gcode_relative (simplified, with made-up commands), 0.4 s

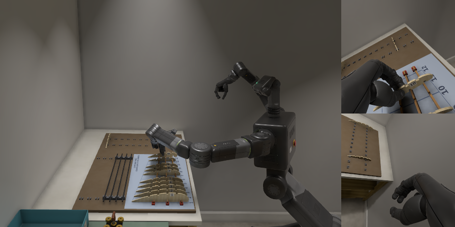R 431 -202 333, 0 0 -100, 100 0 0, 14, tips 15 32 125, 23 62 125, 7 61 125, -10 40 66, -22 40 59. L 568 284 81, -11 -20 -97, -57 81 -10, 0, tips 15 -40 125, 23 -54 125, 6 -53 126, -10 -43 56, -22 -42 50. Base. Camera -242 1615 820, 48 -82 -31, -86 -51 4

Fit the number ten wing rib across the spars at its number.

T1 G91 G1 X0.0 Y-0.3 Z-0.1 A0.0 B0.0 C0.0 S14.5
T2 G91 G1 X-2.4 Y8.2 Z-13.3 A0.1 B0.3 C-2.7 S0.0
